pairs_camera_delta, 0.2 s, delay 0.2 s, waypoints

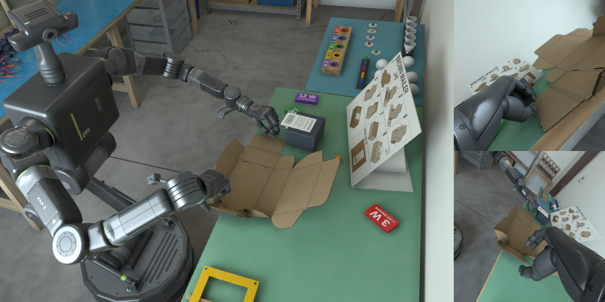R -40 131 1064, 13 63 77, 41 -74 54, 45, tips 15 16 125, 24 77 125, 6 77 125, -10 40 66, -22 39 60. L 175 -65 1469, 56 80 20, -50 14 86, 7, tips 14 -37 125, 24 -58 126, 6 -58 125, -10 -40 66, -22 -39 59. Base. Camera 1825, -9 -70 -70

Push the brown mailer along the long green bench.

R: position x=+0 y=+0 z=+0 grip=+1 thumb thumb_x=+0 thumb_y=+1 thumb_z=-1 index index_x=+0 index_y=+0 index_z=+0 middle middle_x=+0 middle_y=+0 middle_z=+0 ring ring_x=+0 ring_y=+0 ring_z=+0 little little_x=+0 little_y=+0 little_z=+0 | L: position x=-24 y=+28 z=-24 rotation rx=-0.1 ry=+0.0 rz=+0.1 grip=+2 thumb thumb_x=+2 thumb_y=+2 thumb_z=+1 index index_x=+0 index_y=+0 index_z=+0 middle middle_x=+0 middle_y=+0 middle_z=+0 ring ring_x=+0 ring_y=+0 ring_z=+0 little little_x=+0 little_y=+0 little_z=+1 | base forward=+0 left=+0 turn_left=+0.0
